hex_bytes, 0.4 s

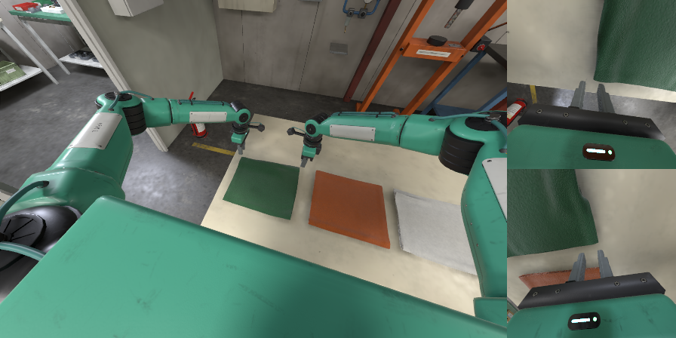R 230 616 474, -2 100 -5, 30 5 95, 24. L -58 624 556, -1 100 -5, -29 -5 -95, 24. Base. Head 17 54. Camera 1489, 0 82 58, 100 0 0

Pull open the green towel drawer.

7FF806803800800800C828037FC801800800800C8E6A980F800800800
